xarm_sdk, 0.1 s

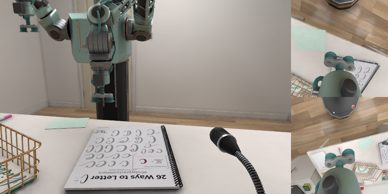R 453 -135 314, 0 0 -100, 0 100 0, 40. L 573 200 83, 0 0 -100, -13 99 0, 40. Camera 1171 437 264, -96 -15 -26, -15 99 1
right.set_servo_cartesian([453.1, -135.1, 313.5, 180.0, 0.0, 180.0])
right.set_gripper_position(850)
left.set_servo_cartesian([573.4, 199.6, 83.0, -180.0, 0.0, -172.3])
left.set_gripper_position(850)

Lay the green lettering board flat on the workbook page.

right.set_servo_cartesian([453.3, -135.4, 313.4, 179.9, 0.0, 180.0])
left.set_servo_cartesian([580.4, 148.3, 86.5, -180.0, 0.0, -170.8])
